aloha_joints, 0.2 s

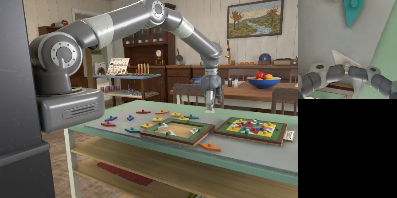R joints 8 63 -6 57 -10 68 -51, 788 -131 75, 6 2 -100, 95 30 7, 4, tips 0 -16 158, 30 106 172, 0 12 160, -30 116 165. Torso joints 738. Base. Camera -268 -619 357, 75 64 -19, 64 -77 -4
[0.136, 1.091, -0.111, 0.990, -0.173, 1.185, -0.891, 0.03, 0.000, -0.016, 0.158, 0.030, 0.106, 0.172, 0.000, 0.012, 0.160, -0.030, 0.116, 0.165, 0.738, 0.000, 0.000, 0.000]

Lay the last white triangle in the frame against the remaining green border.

[0.127, 1.066, -0.120, 1.041, -0.156, 1.153, -0.842, 0.00, 0.000, -0.011, 0.155, 0.030, 0.111, 0.169, 0.000, 0.004, 0.156, -0.030, 0.124, 0.158, 0.738, 0.000, 0.000, 0.000]
